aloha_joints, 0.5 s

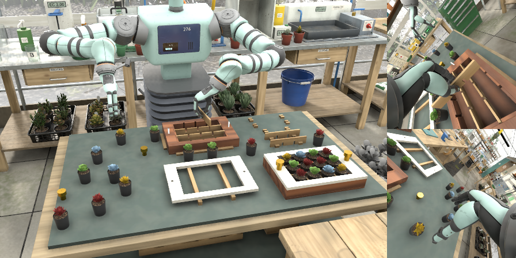R joints 52 83 -38 121 86 -84 78, 498 -303 174, 0 0 -100, 100 0 0, 81, tips 13 -10 103, 18 89 104, 3 90 105. L joints 73 39 -56 91 112 -76 -6, 500 11 116, 0 1 -100, -7 100 1, 0, tips 13 -32 104, 18 -45 105, 4 -44 106. Torso joints 236. Base. Camera 1616 -262 699, -85 18 -49, 21 98 0
[1.267, 0.686, -0.976, 1.583, 1.955, -1.333, -0.105, 0.00, 0.013, -0.032, 0.104, 0.018, -0.045, 0.105, 0.004, -0.044, 0.106, 0.916, 1.447, -0.666, 2.111, 1.502, -1.464, 1.370, 1.00, 0.013, -0.010, 0.103, 0.018, 0.089, 0.104, 0.003, 0.090, 0.105, 0.236, 0.000, 0.000, 0.000]

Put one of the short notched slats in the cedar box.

[1.214, 0.610, -0.988, 1.506, 1.920, -1.308, -0.234, 0.00, 0.013, -0.042, 0.101, 0.017, -0.039, 0.103, 0.004, -0.038, 0.103, 0.914, 1.449, -0.665, 2.110, 1.502, -1.461, 1.368, 1.00, 0.013, -0.010, 0.103, 0.018, 0.089, 0.104, 0.003, 0.090, 0.105, 0.236, 0.000, 0.000, 0.000]
